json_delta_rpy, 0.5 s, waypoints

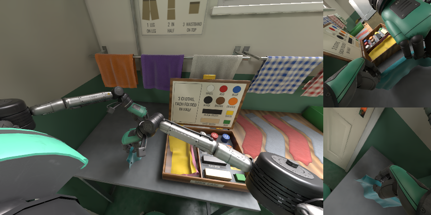R 282 284 129, 0 3 -100, -28 96 3, 0, tips 16 43 122, 22 57 125, 4 57 124, -13 53 122, -28 54 109. L 431 336 134, 0 -2 -100, -28 96 -2, 0, tips 17 -49 120, 22 -61 126, 4 -55 124, -12 -52 121, -28 -55 109. Base. Head 26 35. Camera 102 39 592, 70 36 -62, 44 -90 -2

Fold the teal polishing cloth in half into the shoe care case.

{"right": {"position": {"x": -0.9, "y": 0.3, "z": 14.6}, "rotation": {"roll": -1.0, "pitch": -0.1, "yaw": 0.3}, "thumb": {"thumb_x": 1.8, "thumb_y": 17.9, "thumb_z": -8.2}, "index": {"index_x": -1.3, "index_y": -13.2, "index_z": -5.2}, "middle": {"middle_x": 0.3, "middle_y": -4.6, "middle_z": -2.0}, "ring": {"ring_x": 0.1, "ring_y": -0.2, "ring_z": -0.2}, "little": {"little_x": 0.3, "little_y": 0.7, "little_z": -0.1}}, "left": {"position": {"x": 0.2, "y": -0.4, "z": 10.4}, "thumb": {"thumb_x": 0.3, "thumb_y": -11.2, "thumb_z": -5.4}, "index": {"index_x": -1.9, "index_y": 15.4, "index_z": -5.5}, "middle": {"middle_x": 0.2, "middle_y": 3.7, "middle_z": -1.8}, "ring": {"ring_x": 0.0, "ring_y": 0.1, "ring_z": 0.0}, "little": {"little_x": 0.2, "little_y": -0.6, "little_z": 0.0}}}
